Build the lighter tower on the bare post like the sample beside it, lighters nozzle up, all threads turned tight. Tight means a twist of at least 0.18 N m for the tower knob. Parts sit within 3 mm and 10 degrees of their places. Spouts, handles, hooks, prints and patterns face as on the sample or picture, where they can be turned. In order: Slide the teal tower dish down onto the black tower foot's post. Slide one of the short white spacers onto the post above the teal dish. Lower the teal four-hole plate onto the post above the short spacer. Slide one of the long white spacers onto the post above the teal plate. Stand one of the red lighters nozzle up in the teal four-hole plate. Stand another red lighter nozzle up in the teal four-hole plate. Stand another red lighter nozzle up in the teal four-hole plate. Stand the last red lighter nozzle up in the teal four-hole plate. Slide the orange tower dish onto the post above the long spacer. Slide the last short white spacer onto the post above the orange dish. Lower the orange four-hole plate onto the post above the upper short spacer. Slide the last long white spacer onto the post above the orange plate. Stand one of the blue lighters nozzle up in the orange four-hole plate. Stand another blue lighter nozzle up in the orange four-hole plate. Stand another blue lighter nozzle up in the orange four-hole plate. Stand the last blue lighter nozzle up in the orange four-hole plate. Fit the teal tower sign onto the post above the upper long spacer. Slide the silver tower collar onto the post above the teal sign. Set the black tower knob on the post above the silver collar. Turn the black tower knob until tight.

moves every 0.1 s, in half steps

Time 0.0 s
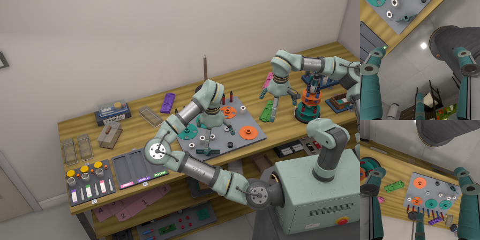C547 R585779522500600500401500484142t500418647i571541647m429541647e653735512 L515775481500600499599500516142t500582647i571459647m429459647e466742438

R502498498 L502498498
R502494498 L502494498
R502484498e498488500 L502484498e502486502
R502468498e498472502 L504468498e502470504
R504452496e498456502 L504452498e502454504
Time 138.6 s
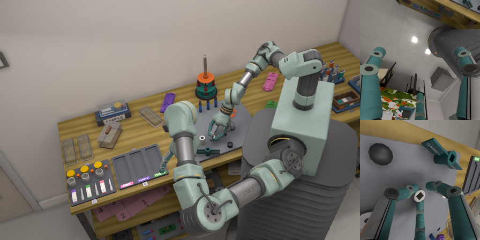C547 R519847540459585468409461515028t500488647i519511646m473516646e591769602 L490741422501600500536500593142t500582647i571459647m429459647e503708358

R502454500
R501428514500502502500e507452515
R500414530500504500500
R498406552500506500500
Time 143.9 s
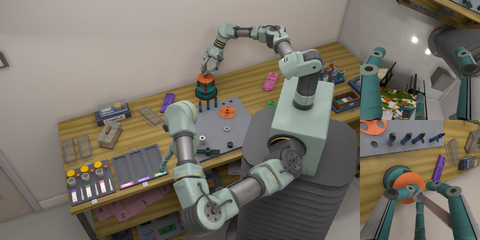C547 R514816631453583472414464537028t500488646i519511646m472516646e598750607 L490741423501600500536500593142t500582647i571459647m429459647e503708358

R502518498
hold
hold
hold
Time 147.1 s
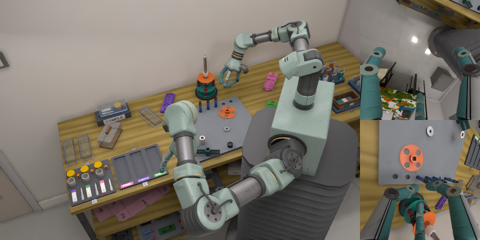C547 R542822606465585461408462500034t500489647i519511646m464521647e623746606 L491741422501600500536500593142t500582647i571459647m429459647e503708358

R546550417502470502500
R539540433500474502500
R530528452500480502500
R516514473
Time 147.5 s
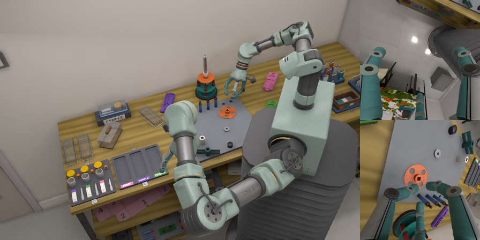C547 R548830595470585456409461486034t500489647i519511646m464521647e626746605 L491741422501600500536500593142t500582647i571459647m429459647e503708358

hold
R502498496
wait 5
R500498500
hold
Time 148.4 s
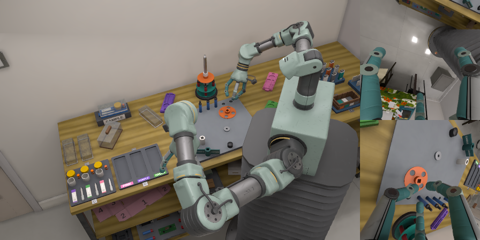C547 R549830594471585456409461485034t500489647i519511646m464521647e627746605 L491741422501600500536500593142t500582647i571459647m429459647e503708358

hold
hold
R495518486
R488540475
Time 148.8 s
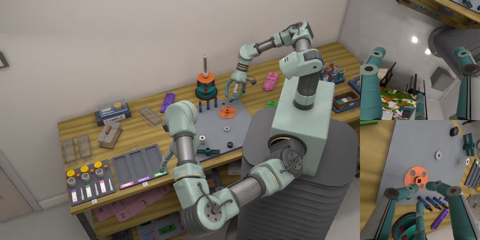C547 R548832593471585456409461485034t500489647i519511646m464521647e626747605 L491741422501600500536500593142t500582647i571459647m429459647e503708358

R481560464
R479562464500498500500
R480552468
R486540477
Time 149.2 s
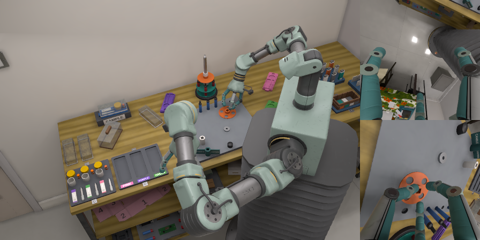C547 R544842588471585455409461484034t500489647i519511646m464521647e620752606 L490741422501600500536500593142t500582647i571459647m429459647e503708358

R489528485e474510502
R491522487e474508502
Re484506501
hold
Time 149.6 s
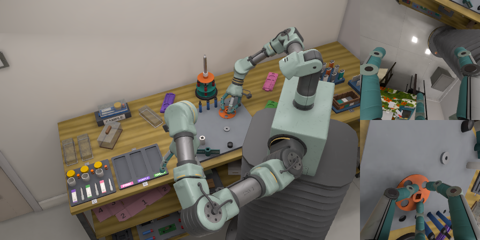C547 R542847585471585456409461484034t500489647i519511646m464521647e616754606 L491741422501600500536500593142t500582647i571459647m429459647e503708358

hold
hold
R502498498
Rm508495500
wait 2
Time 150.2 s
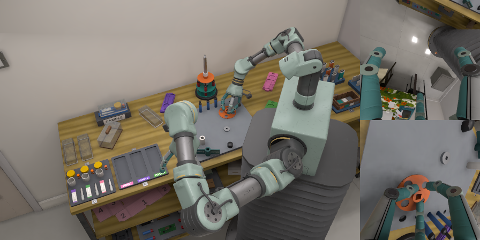C547 R542847585471585456409461484030t500488647i519511646m469518647e616754606 L491741422501600500536500593142t500582647i571459647m429459647e503708358

Rm504498500
Rm505497499
Rm506497499
Rm507496498
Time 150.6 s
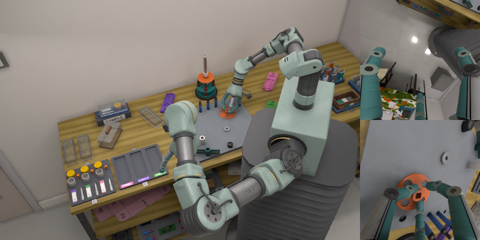C547 R542847585471585456409461484029t500488647i519511646m471517647e616754606 L491741422501600500536500593142t500582647i571459647m429459647e503708358

Rt500501500m508496498
Rt500502500
Rt500503499m507495497
hold
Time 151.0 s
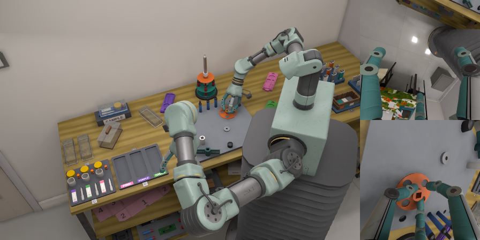C547 R542847585471585456409461484028t500488647i519511646m473517647e616754606 L491741422501600500536500593142t500582647i571459647m429459647e503708358

hold
R500476498
R500454498500502500500
R496422496502508498500
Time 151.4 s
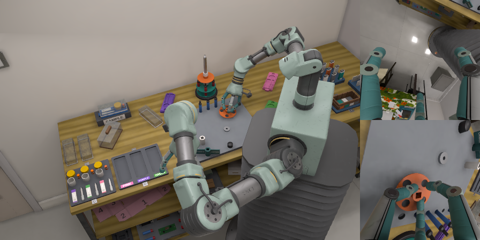C547 R542844585471585456409461485028t500487647i519511646m474517646e617753606 L490741422501600500536500593142t500582647i571459647m429459647e503708358

R491402491502514496500
R483384487504524494500
R477380482505534492500
R473378480507540490500
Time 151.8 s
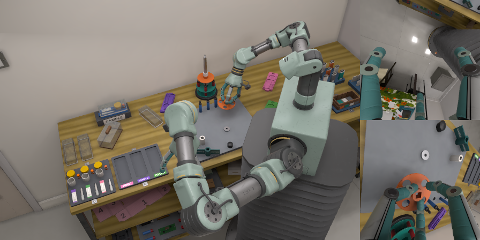C547 R540828584469586461407463493028t500487647i519511646m474517646e623746606 L491741422501600500536500593142t500582647i571459647m429459647e503708358

R472378478505540490500
R471378480505540492500
R471378480504542494500
R471382486504542496500
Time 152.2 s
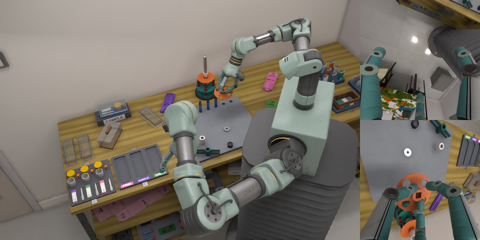C547 R534803581464590474407469519028t500487647i519511646m474517646e624742606 L490741422501600500536500593142t500582647i571459647m429459647e503708358

R471386492504542498500
R471400506502544498500
R470412522502544500500
R471430542502544500500
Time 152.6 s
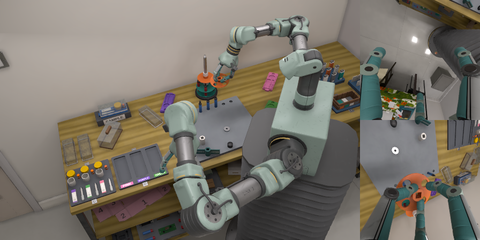C547 R528785582460591487415469542028t500487647i519511646m474517646e620739607 L490741422501600500536500593142t500582647i571459647m429459647e503708358

R470444558502542502500e476482502
R470460578502542504500e480484501
R469474592502542506500
R470488606502542506500
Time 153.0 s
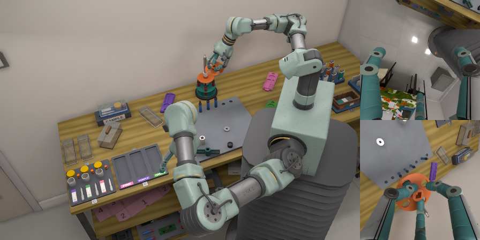C547 R522777595456590499430467563028t500487647i519511646m474517646e617736607 L490742422501600500536500593142t500582647i571459647m429459647e503708358

R470494612501542508500
R470496616503540510500
R472498614503540510500
R474498608501538512500
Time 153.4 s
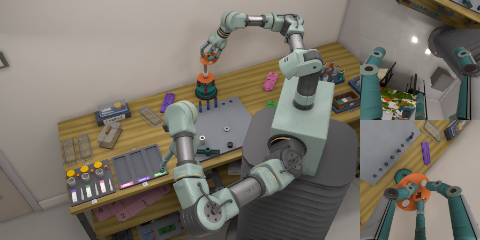C547 R516776617453588511450463578028t500487647i519511646m474517646e613736608 L490741422501600500536500593142t500582647i571459647m429459647e503708358

R477500597501534512500
R483512569501524508500
R491522539502514504500
R497520514
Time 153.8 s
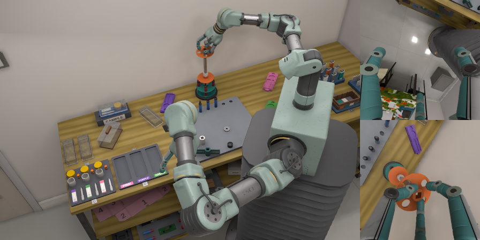C547 R512778631451585519466461586028t500487647i519511646m474517646e610737608 L490741422501600500536500593142t500582647i571459647m429459647e503708358

R500510502
hold
hold
hold
hold
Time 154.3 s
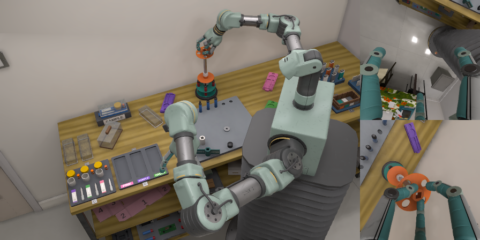C547 R512780632451585519466461586028t500487647i519511646m474517646e610738608 L491741422501600500536500593142t500582647i571459647m429459647e503708358

R502504500492510503500
R502512500483516507500
R502518500483516507500
R502520498
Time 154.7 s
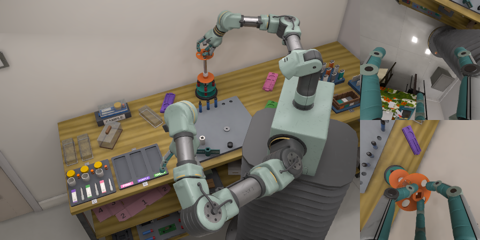C547 R512783632450585516474467591028t500487647i519511646m474517646e610739608 L491741422501600500536500593142t500582647i571459647m429459647e503708358

R502520498
R502522498
R502522498
R502520498
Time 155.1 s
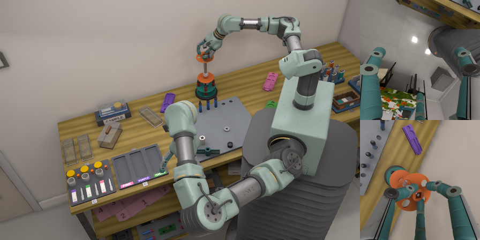C547 R512787632450585516475468591028t500487647i519511646m474517646e611740608 L491741422501600500536500593142t500582647i571459647m429459647e503708358

R502512498
hold
hold
hold
R500520496502500500500
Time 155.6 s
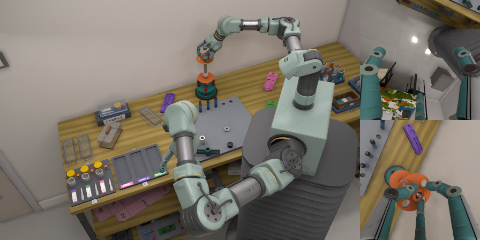C547 R512789632450585516475467591028t500487647i519511646m474517646e611740608 L491741422501600500536500593142t500582647i571459647m429459647e503708358

R500546496
R502576496504500500500
R502588498
R502586498
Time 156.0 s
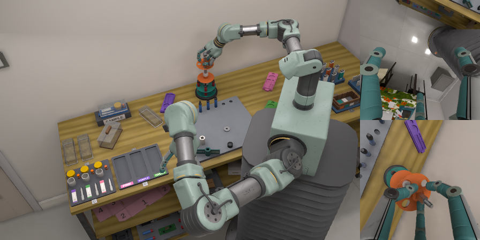C547 R512801632450585518475466591028t500487647i519511646m474517646e611744608 L490741422501600500536500593142t500582647i571459647m429459647e503708358

R502572498e488518499
R502550498e490510499
R502532496
R502514496
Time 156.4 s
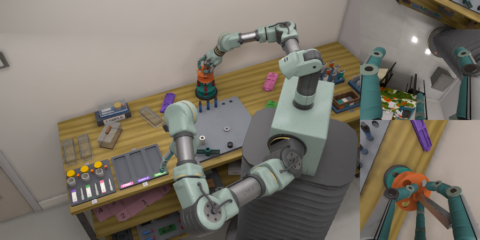C547 R512812632450584518475466590028t500487647i519511646m474517646e609746608 L490741422501600500536500593142t500582647i571459647m429459647e503708358

R500504496
R502498498
hold
hold
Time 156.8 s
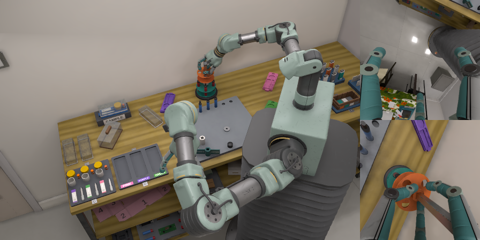C547 R512813632449584518475466590028t500487647i519511646m474517646e609747608 L491741422501600500536500593142t500582647i571459647m429459647e503708358

hold
Rt500501499m491505500
Rt500502499m489506500
Rt500503498m489506499
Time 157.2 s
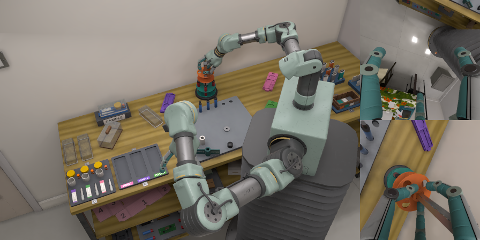C547 R512813632450584518475466591032t500488647i519511646m468520646e609747608 L490741422501600500536500593142t500582647i571459647m429459647e503708358

Rm493504500
Rm498501500
Rm502499501
Rt500501500m505497501
